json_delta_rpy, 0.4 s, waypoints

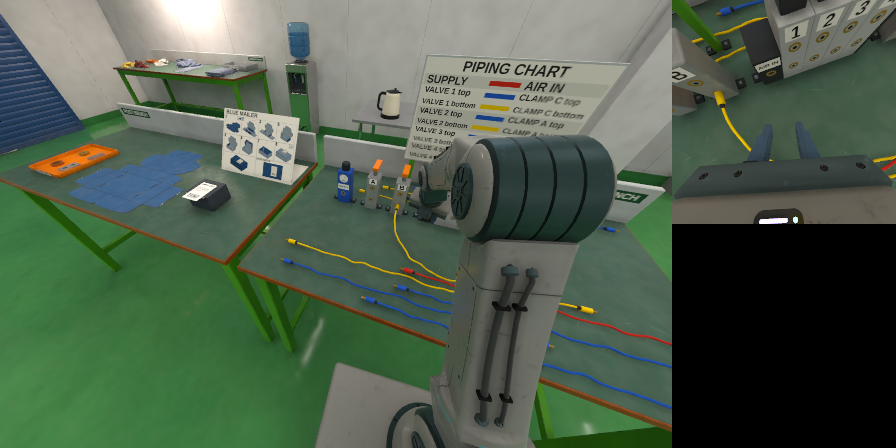R 618 35 115, 40 -14 -91, -35 -94 -1, 32. Base. Camera 3 173 607, 70 20 -69, 27 -96 0

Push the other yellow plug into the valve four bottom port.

{"arm": {"position": {"x": -51.2, "y": -151.3, "z": -6.0}, "rotation": {"roll": -0.2, "pitch": 0.1, "yaw": -24.7}}}
